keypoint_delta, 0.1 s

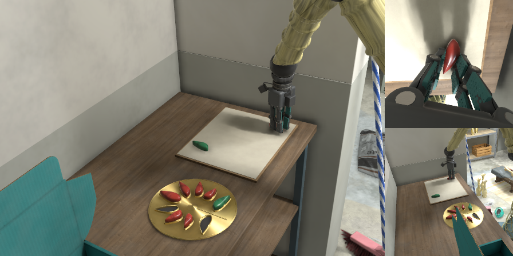R 260 857 1343, 0 100 0, 78 0 63, 23. Camera 896, -3 54 84, 100 6 0

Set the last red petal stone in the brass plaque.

R500497500507501507492501495
